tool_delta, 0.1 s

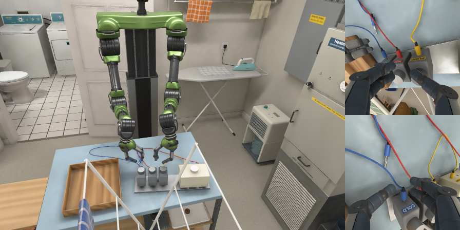R -168 942 949, 49 87 -4, 87 -48 12, 26, tips 0 -22 146, 12 22 146, -12 21 146. L -35 892 898, -42 90 -15, 87 34 -36, 26, tips 0 22 145, 12 -21 147, -12 -21 146. Base. Camera 1889, 2 55 83, 100 -4 0

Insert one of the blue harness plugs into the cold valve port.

R508502497500500500501t500500500i500500500m500500500 L500500500500500500501t500501501i500500500m500500500 B500500500
